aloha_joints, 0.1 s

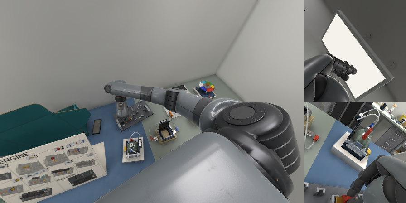R joints 46 19 -50 63 84 -98 -111, 496 -66 909, -3 0 -100, -90 44 3, 0, tips 17 39 123, 24 54 124, 6 45 64, -14 43 56. L joints 26 32 40 135 -141 19 -77, 369 298 1713, 26 -60 76, -40 -78 -48, 96, tips 17 13 122, 29 -106 123, 6 -107 125, -18 -107 121. Torso joints 831. Base. Head -30 54. Camera 114 -36 1576, 51 -29 -81, -50 -87 0
[0.457, 0.560, 0.705, 2.350, -2.453, 0.328, -1.336, 1.00, 0.017, 0.013, 0.122, 0.029, -0.106, 0.123, 0.006, -0.107, 0.125, -0.018, -0.107, 0.121, 0.810, 0.336, -0.880, 1.093, 1.460, -1.714, -1.944, 0.00, 0.017, 0.039, 0.123, 0.024, 0.054, 0.124, 0.006, 0.045, 0.064, -0.014, 0.043, 0.056, 0.831, 0.000, 0.000, 0.000, -0.524, 0.944]

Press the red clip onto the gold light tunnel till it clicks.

[0.457, 0.561, 0.703, 2.348, -2.454, 0.326, -1.337, 1.00, 0.017, 0.013, 0.122, 0.029, -0.106, 0.124, 0.006, -0.107, 0.125, -0.018, -0.107, 0.121, 0.811, 0.334, -0.881, 1.085, 1.458, -1.711, -1.948, 0.00, 0.021, 0.050, 0.119, 0.023, 0.043, 0.119, 0.006, 0.045, 0.064, -0.013, 0.043, 0.056, 0.831, 0.000, 0.000, 0.000, -0.523, 0.943]
